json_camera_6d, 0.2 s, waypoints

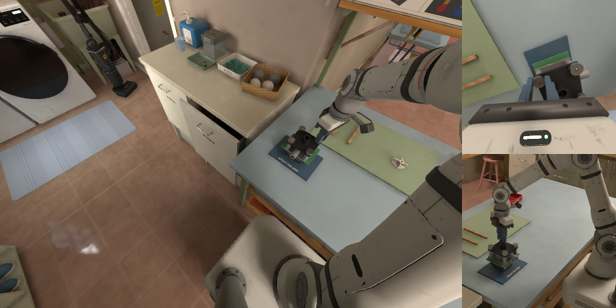R 337 -59 620, 0 53 85, -86 44 -28, 23. Base. Camera 626, 0 -53 -85
{"arm": {"position": [0.337, -0.059, 0.620], "rotation": [0.518, 0.723, -0.456, -0.855, 0.438, -0.278], "gripper": 0.023}, "base": [0.000, 0.000, 0.000]}

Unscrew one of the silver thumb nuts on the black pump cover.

{"arm": {"position": [0.336, -0.059, 0.621], "rotation": [0.881, 0.400, -0.254, -0.474, 0.745, -0.470], "gripper": 0.020}, "base": [0.000, 0.000, 0.000]}
